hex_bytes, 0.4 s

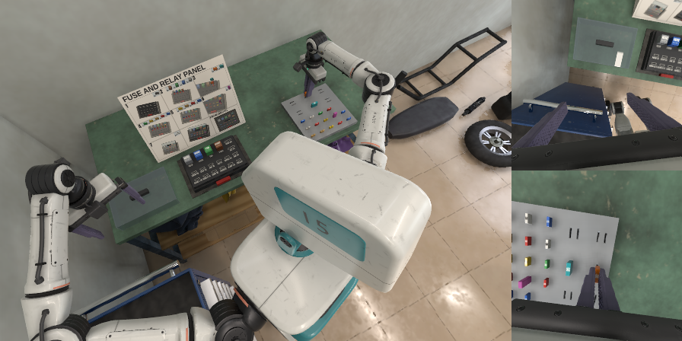R 185 933 833, 0 100 0, -45 0 89, 8. L -420 706 205, 0 100 0, 70 0 71, 128. Base. Camera 1822, -5 90 43, 100 5 0

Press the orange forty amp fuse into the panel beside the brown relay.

B50748629800800800FFF800800800800800800000800800800
